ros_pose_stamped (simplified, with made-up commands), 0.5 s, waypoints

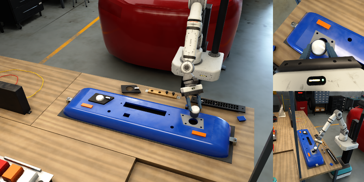R 624 130 146, 51 38 -77, 60 -80 0, 49. Base. Camera 1667 212 1060, -73 -30 -62, -36 93 -2
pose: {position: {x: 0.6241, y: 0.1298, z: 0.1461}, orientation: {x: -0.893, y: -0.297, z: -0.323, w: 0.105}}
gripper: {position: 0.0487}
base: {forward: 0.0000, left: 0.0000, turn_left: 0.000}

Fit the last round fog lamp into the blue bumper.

pose: {position: {x: 0.6464, y: 0.1319, z: 0.1415}, orientation: {x: -0.894, y: -0.297, z: -0.319, w: 0.104}}
gripper: {position: 0.0429}
